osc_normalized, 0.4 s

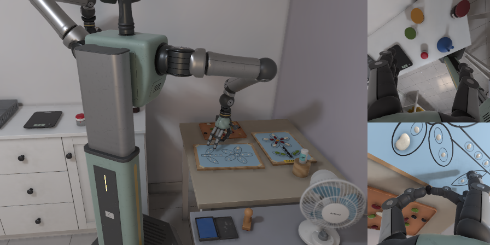R 387 -337 35, -5 2 -100, -91 41 5, 7, tips 0 -14 129, 23 82 143, 0 11 130, -23 83 143. L 341 443 427, 0 0 -100, 0 -100 0, 126, tips 0 76 145, 23 -74 147, 0 -74 147, -23 -74 147. Base. Camera -989 -733 839, 82 37 -44, 42 -91 1

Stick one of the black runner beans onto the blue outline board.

[-0.246, 0.035, -0.013, 0.003, 0.014, 0.461, 1.00, 0.000, 0.000, 0.000, 0.000, 0.000, 0.000, 0.000, 0.000, 0.000, 0.000, 0.000, 0.000, 0.000, 0.000, 0.000, 0.000, 0.000, 0.000, -1.00, 0.000, 0.000, 0.000, 0.000, 0.000, 0.000, 0.000, 0.000, 0.000, 0.000, 0.000, 0.000, 0.000, 0.000, 0.000]
